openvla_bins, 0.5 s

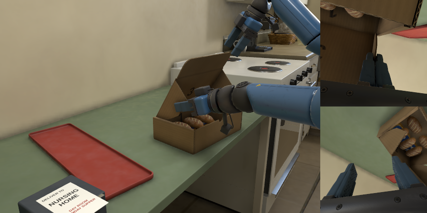R 264 -215 1016, -45 75 49, 11 59 -80, 70. L 62 0 856, -70 10 71, -66 27 -70, 6. Base. Camera 1172, -2 -95 -30

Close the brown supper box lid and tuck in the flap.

85 121 113 146 70 92 191 128 128 128 128 128 128 0 128 128 128
